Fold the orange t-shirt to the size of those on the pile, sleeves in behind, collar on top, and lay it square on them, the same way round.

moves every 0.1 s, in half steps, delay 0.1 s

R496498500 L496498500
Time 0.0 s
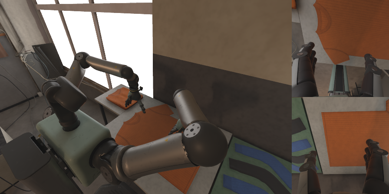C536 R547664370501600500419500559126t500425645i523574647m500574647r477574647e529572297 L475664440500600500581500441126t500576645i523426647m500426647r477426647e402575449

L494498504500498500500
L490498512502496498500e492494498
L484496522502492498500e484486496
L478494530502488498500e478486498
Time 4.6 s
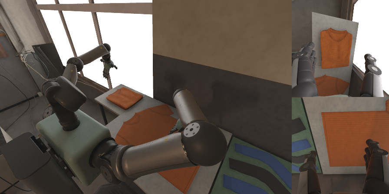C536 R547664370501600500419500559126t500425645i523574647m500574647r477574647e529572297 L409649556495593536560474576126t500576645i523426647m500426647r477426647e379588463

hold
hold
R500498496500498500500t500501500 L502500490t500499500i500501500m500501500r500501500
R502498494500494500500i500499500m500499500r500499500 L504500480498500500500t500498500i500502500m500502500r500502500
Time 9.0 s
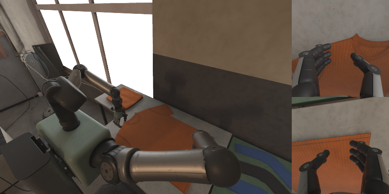C536 R562717350500600500434500425051t500463645i523532647m500532647r477532647e544594296 L441717450500600501564499577049t500535645i523469647m500469647r477469647e383604470

R498520498500496500500t500504499i500498500m500498500r500498500 L500522492498500500500t500499500i500501500m500501500r500501500
R498514498t500511498i500493499m500493499r500493499 L500516494t500497500i500501500m500501500r500501500
R498506500502498500500t500502500i500499500m500499500r500499500 L500506496t500500501i500499501m500499501r500499501
hold
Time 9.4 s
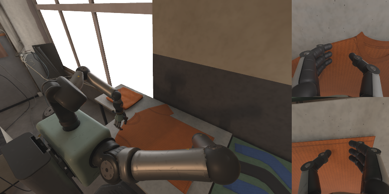C536 R562722349500600500436500423040t500470644i523528646m500528646r477528646e545597298 L442722449500600500564500577044t500532645i523470646m500470646r477470646e385607470

hold
Rt500499500
hold
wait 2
R496496498 L496500502
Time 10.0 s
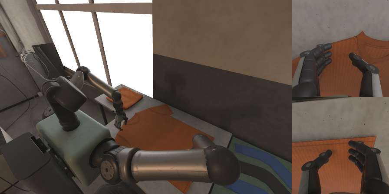C536 R562722350500600500436500423043t500469645i523529647m500529647r477529647e545597297 L442722449500600500564500577045t500532645i523470647m500470647r477470647e385607470

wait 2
L498498498
hold
R496500500 L498500500
R496502500 L498504500
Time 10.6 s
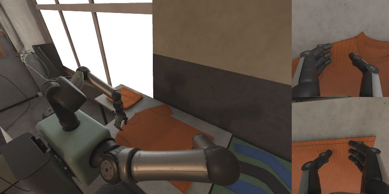C536 R562722349500600500436500423043t500469645i523529647m500529647r477529647e545597297 L442722449500600500564500577045t500532645i523470647m500470647r477470647e385607470

R496506500498500500500 L500508498498500500500
R496510500 L500512498
R494512500 L500514500
R494512500 L500514500
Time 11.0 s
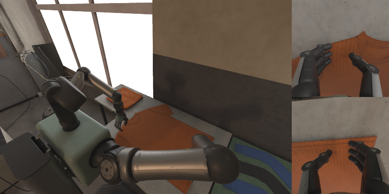C536 R561724350499600499436499423043t500469645i523529647m500529647r477529647e546598299 L442724449500600499564501577045t500532645i523470647m500470647r477470647e386609471

R494514500498500502500 L500514498498500502500
R496512502 L500514496
R496510502 L502512498
R496508500 L500508500
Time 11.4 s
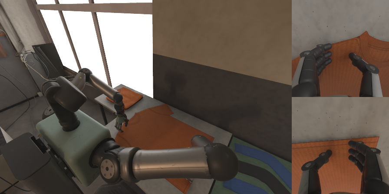C536 R561727350498600498436498423043t500469645i523529647m500529647r477529647e547599302 L443727448499600498564502577045t500532645i523470647m500470647r477470647e388611471

R496504498 L498504500
L498502498
R498498500
hold
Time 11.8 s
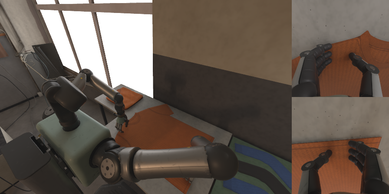C536 R560728350498600498436498423043t500469645i523529647m500529647r477529647e547600302 L443728448499600498564502577044t500532645i523470647m500470647r477470647e388612471

hold
R498500500 L496502500
R498502498 L496504500
R498502498 L498504500
R498504500 L498506500
Rt500499500i500501500 Lt500500499m500501499r500501499
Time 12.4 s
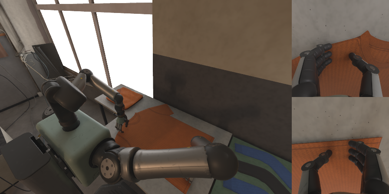C536 R560729350499600499436498423043t500469645i523530647m500529647r477529647e548600302 L443728448499600499564502577044t500532645i523470647m500470647r477470647e388612471

Rt500499501
hold
Rm500501500
Rt500500501i500498500m500499500r500498500 Li500502499m500501500r500501500
R496502498t500503500m500498500 Lt500497500i500503499
Rt500511498i500494499m500494499r500494499 Lt500486497i500508498m500507499r500507499
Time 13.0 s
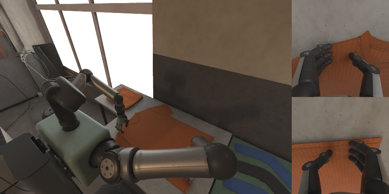C536 R561728350499600499436498423042t500470645i523529647m500529647r477529647e548600302 L443729448499600499564502577044t500532644i523471646m500470646r477470646e388612471

Rt500521493i500489497m500488497r500489497 Lt500474492i500514497m500514497r500514497
Rt500529488i500484496m500483496r500484496 L496502498t500468486i500518495m500518495r500518495
Rt500524489i500485496m500485496r500485496 Lt500474489i500516496m500516496r500517496
Rt500512496i500491499m500491499r500491499 Lt500487495i500511498m500511498r500511498
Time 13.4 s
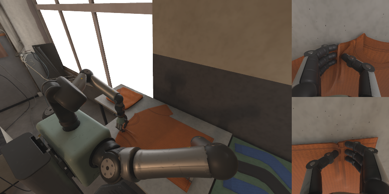C536 R560729350499600498436498423003t500494636i523515643m500515643r477514643e548600302 L443729448499600498564502577000t500504635i523488642m500486642r477487642e388613471

Rt500502501m500496500 Lt500497501i500505500m500505500r500505500
Rt500495505i500501502m500499501r500501502 Lt500504505i500499502m500502501r500500502
Rt500487507i500506503m500504502r500507503 Lt500513507i500492503m500496502r500493503
Rt500482507i500509503m500508502r500510503 Lt500519508i500488504m500492503r500489503
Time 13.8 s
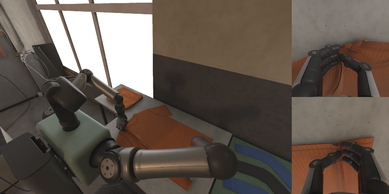C536 R560729350498600498436498423004t500492640i523514644m500514645r477513645e548600302 L443729448499600498564502577002t500506639i523489644m500487644r477488644e388612471

Rt500483505i500509502m500509502 Lt500519507i500489503m500491503
Rt500485504i500508502m500508502r500507501 L498500500t500512504m500491502r500492502
Rt500489502i500506501 Lt500509502m500492501r500494501
Rt500491502i500505501m500504501r500504501 Lm500494501r500495501
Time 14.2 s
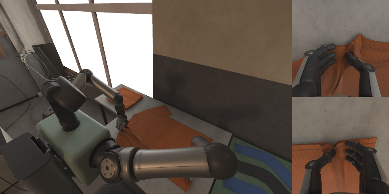C536 R560729350499600499436498423028t500477645i523522646m500523647r477522647e548600302 L443729448499600498564502577025t500521644i523479647m500478646r477478646e388612471

Rt500498501i500500501m500499500r500499500 Lt500502501i500501500m500499501r500500501
Rt500504499i500498499m500497499r500497499 Lt500497500m500501500r500501500
Rt500515496i500492498m500491498r500492498 Lt500490498i500506499m500505499r500506499
Rt500524490i500487496m500486496r500488496 Lt500483494i500509497m500509497r500509497
Rt500523490i500487496m500487496r500488496 Li500509497m500509497r500509497
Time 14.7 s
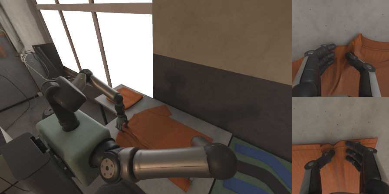C536 R560729350499600498436498423019t500482643i523519645m500518646r477518645e548600302 L443729448499600498564502577020t500518644i523482646m500480646r477480646e388612471

Rt500513495i500492498r500492498 Lt500492497i500505499m500506499r500505499
Rt500502501i500497501m500497500r500497501 Lt500499501m500502501
Rt500497503i500501502m500498501r500501502 Lt500503502i500499501m500500501r500500501
Rt500497503 Lt500500501i500501500m500502500r500501500
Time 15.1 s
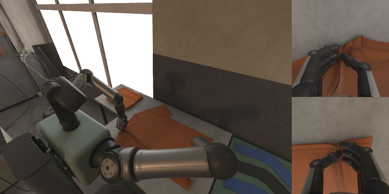C536 R560729350498600498436498423001t500493640i523510644m500512645r477510645e548600302 L443729448499600498564502577004t500509641i523488645m500487645r477487645e388612471

Rt500496503r500501501 Lt500500501i500501501r500501501
Rt500499502i500500501m500498500r500500501 Lt500495499i500504500m500504500r500504500
Rt500499502 Lt500491497i500506499m500506499r500506499
Rt500507497i500496499m500494498r500495498 Lt500483491i500511496m500511497r500511496
Rt500518490i500490496m500487495r500489495 Lt500478486i500513494m500515494r500514494
Rt500523485i500486494m500483493r500485494 Lt500478486i500513495m500516494r500513495
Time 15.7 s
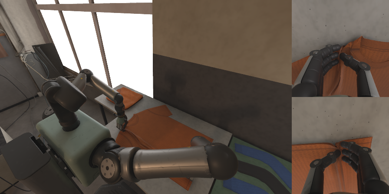C536 R560729350498600498436498423000t500493641i523508644m500511645r477508644e548600302 L443729448499600498564502577000t500506641i523493644m500488645r477492644e388612471

Lt500478486
Rt500522486 Lt500478486m500517494
Rt500523486m500481493 Lm500518493
Ri500497499 Lt500478486i500504498m500519493r500508497
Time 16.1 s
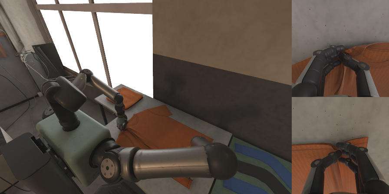C536 R560729350498600498436498423000t500495641i523498640m500512646r477500642e548600302 L443729448499600498564502577000t500503641i523502641m500487646r477497643e388612471

Rt500522485
Rt500522485i500497499m500480492r500493497 Lr500508496
Rm500479492 Li500503499m500520492r500509496
Rt500523485 Lm500521492
Lt500478486
hold
Ri500498500
Lt500478485i500504498
Lm500522491
R498496498i500498499m500478491r500493497 L496500500r500509496
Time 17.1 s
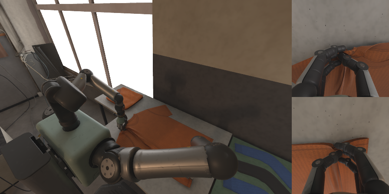C536 R560729350498600499436498423000t500496641i523495640m500513646r477499642e548600302 L443729448499600498564502577000t500502641i523505640m500486647r477498643e388612471

R498484498e502484508 L496488500e504484500
R498468498e502468510 L496470500t500478485m500523491e504466500
R498454498t500522485m500477491e502456506 L498454500500500500500r500508496e502456500
R498444498i500499500m500476490e500452502 L496446498e500452500
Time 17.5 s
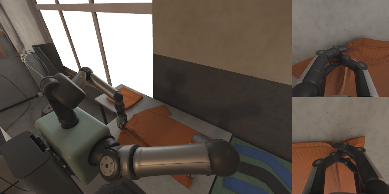C536 R560723350498600498436498423000t500499641i523493639m500514647r477497641e548594302 L443723448499600498564502577000t500500640i523508639m500484648r477500643e388606471

R498444498r500494497e500452502 L496446498m500525490e500450500
R498450498t500516489i500499500m500476490e500454506 L496450500e500454500
R498452500e502456506 L498454500i500501500e500456500
R498454500i500499500e502458508 L498456500e502458500
